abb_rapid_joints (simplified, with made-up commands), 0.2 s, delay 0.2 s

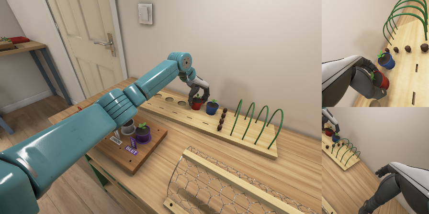R joints 89 54 -27 118 70 -115 43, 502 -308 239, 0 0 -100, 100 0 0, 96, tips 15 -12 123, 21 106 124, 4 106 125. L joints 89 12 -43 46 57 -72 -17, 740 129 56, 0 0 -100, -79 61 0, 49, tips 15 -14 125, 24 -77 125, 6 -78 126. Torso joints 173. Base. Head 27 37. Camera 206 40 418, 70 37 -61, 46 -89 0
T_ROB_R: MoveAbsJ [88.8,54.0,-27.2,117.6,70.1,-115.4,42.6], v10, fine, tool0;
T_ROB_R: g_MoveTo 96.0;
T_ROB_R: Set_thumb [15.0,-12.0,123.1];
T_ROB_R: Set_index [21.2,105.6,124.2];
T_ROB_R: Set_middle [4.0,106.3,125.3];
T_ROB_L: MoveAbsJ [88.9,11.6,-42.6,46.2,57.0,-71.9,-16.5], v10, fine, tool0;
T_ROB_L: g_MoveTo 48.8;
T_ROB_L: Set_thumb [15.3,-13.7,124.7];
T_ROB_L: Set_index [23.9,-77.4,125.4];
T_ROB_L: Set_middle [6.1,-77.5,125.7];
Set_torso [172.7];
Set_base [0.0,0.0,0.0];
Set_head [27.4,37.4];

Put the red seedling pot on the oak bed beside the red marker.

T_ROB_L: g_MoveTo 42.6;
T_ROB_L: Set_thumb [15.4,-14.0,124.7];
T_ROB_L: Set_index [24.0,-69.6,125.5];
T_ROB_L: Set_middle [6.1,-74.2,125.4];
Set_head [27.3,37.5];
